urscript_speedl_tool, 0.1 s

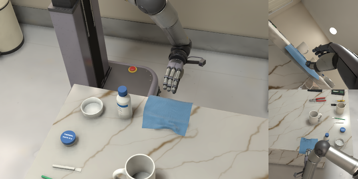R 66 982 849, -23 57 -79, -16 -82 -55, 37, tips 14 34 104, 17 84 105, 3 84 105, -11 84 103. Camera 995, -5 75 66, 100 7 0

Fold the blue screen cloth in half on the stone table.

speedl(in_tool([-0.008, -0.045, 0.041, 0.09, 0.00, 0.00]), a=5)
rq_move(137)
set_thumb([0.000, 0.000, 0.000])
set_index([0.000, 0.000, 0.000])
set_middle([0.000, 0.000, 0.000])
set_ring([0.000, 0.000, 0.000])
